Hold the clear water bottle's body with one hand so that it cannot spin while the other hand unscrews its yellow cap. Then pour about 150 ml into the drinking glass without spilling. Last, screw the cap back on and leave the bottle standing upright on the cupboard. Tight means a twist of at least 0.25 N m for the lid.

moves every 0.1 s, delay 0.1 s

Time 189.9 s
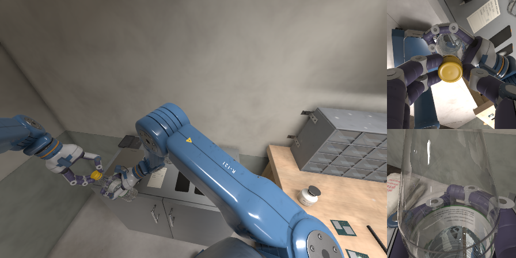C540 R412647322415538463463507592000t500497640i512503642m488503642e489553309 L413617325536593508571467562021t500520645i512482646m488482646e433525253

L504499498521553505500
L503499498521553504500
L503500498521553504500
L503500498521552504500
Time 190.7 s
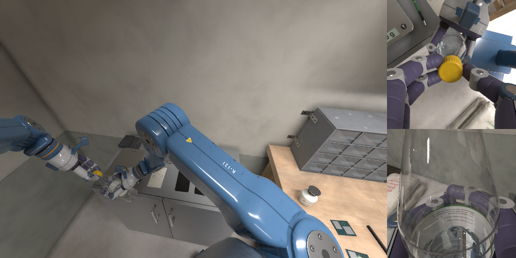C540 R412647322415538463463507592000t500497640i512503642m488503642e488553309 L413617324536593509559485421021t500520645i512482646m488482646e433525253

L502500497520552504500
L502500498521552505500
L502500498521553505500
L502499497521553505500
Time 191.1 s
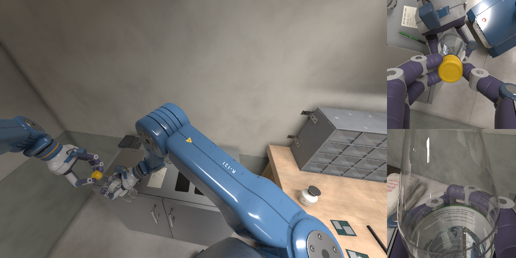C540 R413647322415538463463507593000t500497640i512503642m488503642e489553309 L413617324536593509490513401021t500520645i512482646m488482646e433525253

L502500497520552505500
L502500498519549505500
L502500498516542504500
L502499498513532503500
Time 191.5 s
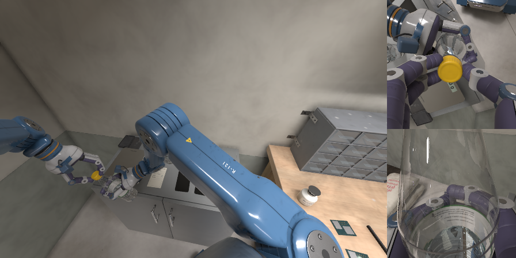C540 R412647322415538463463507593000t500497640i512503642m488503642e488553309 L413618324536593508429533438021t500520645i512482646m488482646e433525253

R501498496501499499500 L502499498508518501500
hold
L502499498501502500500
hold
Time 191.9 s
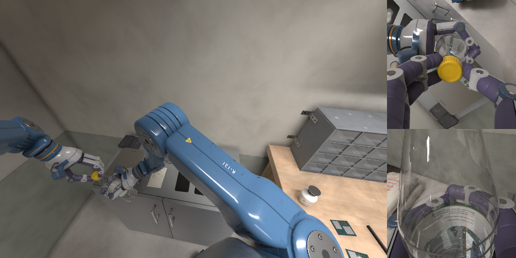C540 R412647322415539464463506593000t500497640i512503642m488503642e488552308 L413618324537593509417537458021t500520645i512482646m488482646e432525253

hold
Lt500473487i500521492m500522490
L503499498t500488496i500509498m500510497
Lt500501500i500499500m500499500
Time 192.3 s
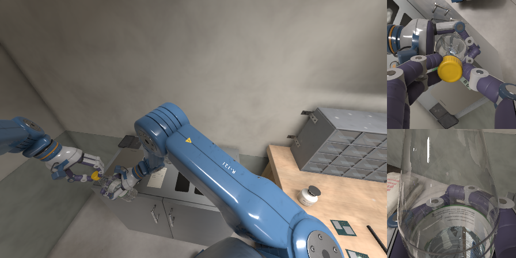C540 R412647322415539464464506593000t500497640i512503642m488503642e488552308 L413618324537593509417537458021t500520645i512481646m488482646e432525253

Lt500503500i500498500m500497500
Lt500504500i500496500m500495500
Lt500508500i500492500m500491500
Lt500509500i500491499m500491500
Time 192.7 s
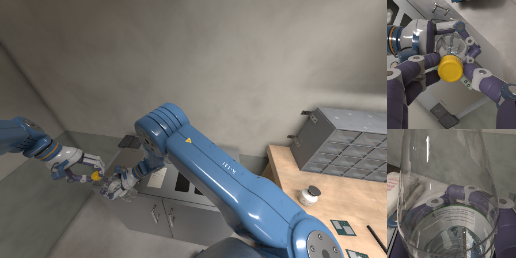C540 R412647322416539463463506593000t500497640i512503642m488503642e488552308 L413618324537593509417537459029t500524645i512478647m488478646e433525253

Lt500505500i500494500m500494500
L502498498t500503500i500496500m500496500
L499490497t500509500i500491500m500490500
L495480496i500491500
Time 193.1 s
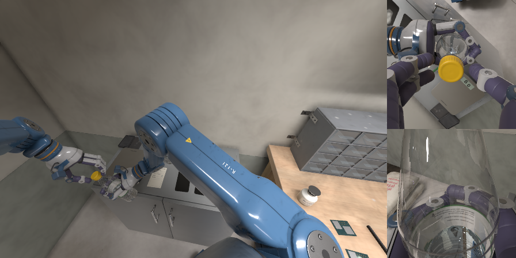C540 R412647322416539463462506592000t500497640i512503642m488503642e488552308 L413618324537593509417537459043t500531645i512470646m488471646e433525253

L488472492
R502498497 L482469487
R509500502501503500500 L476473480
R518502509502506501500 L472482475
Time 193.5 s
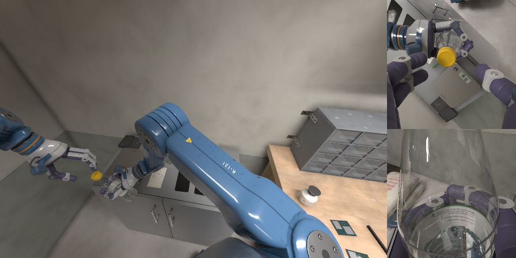C540 R413647322416539463463506593000t500497640i512503642m488503642e488552308 L407607321537593509417537459060t500539645i512462646m488462646e430522249

R528503517504510503500 L470488472
R534503523505513504500 L471491472
R539502526505516504500 L476492475
R543502529505518504500 L480493479
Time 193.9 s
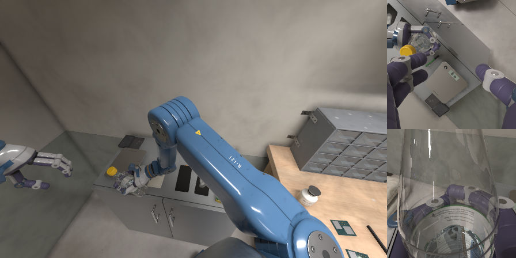C540 R424649331409537479477500597000t500497640i512503642m488503642e494551314 L394602311537592509417538459060t500539645i512462646m488462646e421519240

R545500530505518504500 L488495486
R544499529505518504500 L496497493499500501500
R544499529505518504500
R543499529505518504500
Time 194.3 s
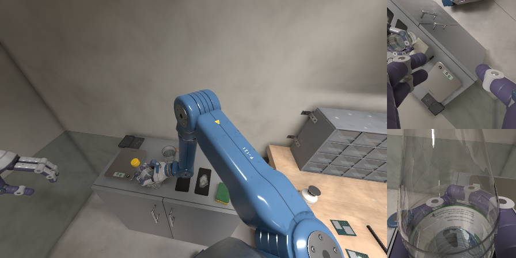C540 R441649344405531505503492600000t500497640i512503642m488503642e508550324 L389601307537593509417537459060t500539645i512462646m488462646e417519236

R543498528505519504500t500520487
R542496527504519504500
R542496527504519504500
R542496527504519504500
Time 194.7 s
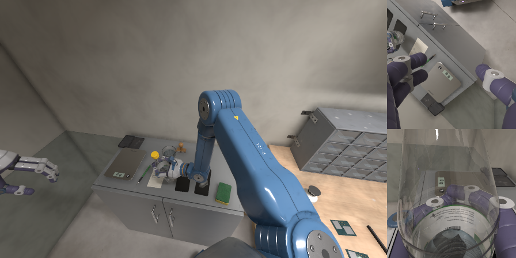C540 R459648357408524532530487595000t500497640i512503642m488503642e523553333 L389601307537593508416537459060t500539645i512462646m488462646e417519236

R543496527504519504500
R543496526503519504500
R544495526503519504500
R543495525503519503500
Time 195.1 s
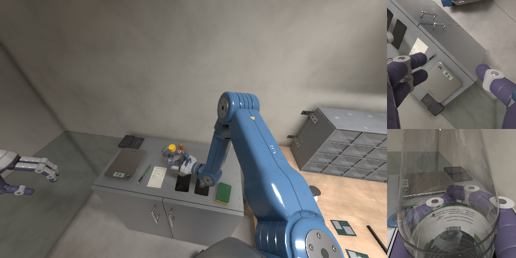C540 R476647368419516556555486582000t500497640i512503642m488503642e538557337 L389601307537593508416537459060t500539645i512462646m488462646e417519236

R543495524503519503500
R544494524503519503500
R545494525502519503500
R544495524502519503500
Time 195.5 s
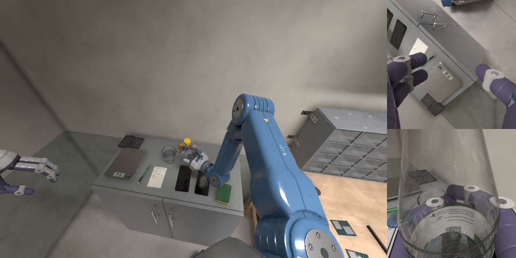C540 R494645380436510576575486565000t500497640i512503642m488503642e550560339 L389601307537593508416537459060t500539645i512462646m488462646e417519236

R544495523502520504500
R544495523502520504500
R543496523501519503500
R544498524501520503500
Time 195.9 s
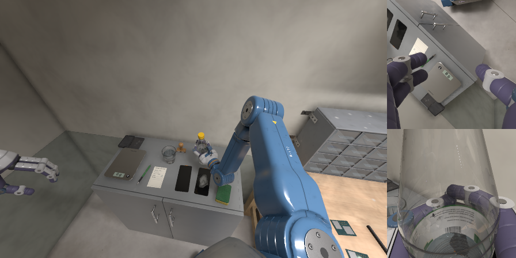C540 R512644390459504591590489541000t500497640i512503642m488503642e558562339 L389601307537593508416537459060t500539645i512462646m488462646e417519236

R544499523501520503500
R545501524501520503500
R543504524500519503500
R543507525500519503500
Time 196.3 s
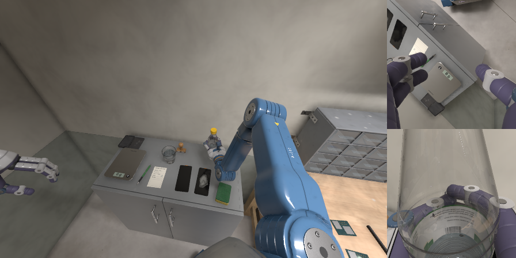C540 R530644400485501599599493515000t500497640i512503642m488503642e560564338 L389601307536593508416537459060t500539645i512462646m488462646e417519236

R541512524499519503500
R538517524499518503500
R530520520499514503500
R521519515499510503500
